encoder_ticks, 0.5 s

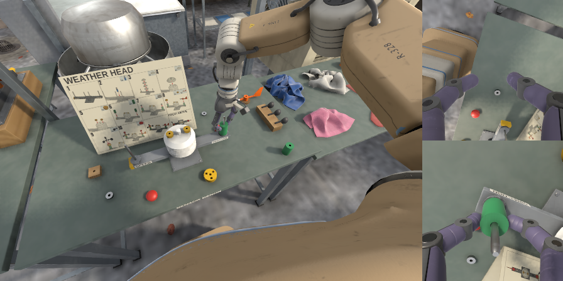R joints 102 18 -124 76 -63 18 40, 463 -231 116, 0 0 -100, -34 94 0, 26, tips 0 -20 146, 0 23 146. L joints 146 58 -137 118 -81 25 -20, 318 414 265, 0 0 -100, 94 34 0, 33, tips 0 25 146, 0 -24 146. Torso joints 599. Base. Camera 85 -26 599, 55 -22 -81, -37 -93 0
3213,2247,637,2911,1334,2257,2499,26,0,-20,146,0,23,146,3713,2709,490,3385,1125,2328,1819,33,0,25,146,0,-24,146,599,0,0,2048

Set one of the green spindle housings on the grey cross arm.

3287,2258,635,2949,1307,2303,2511,47,0,-32,146,0,33,146,3714,2710,491,3386,1124,2329,1819,33,0,25,146,0,-24,146,598,0,0,2048
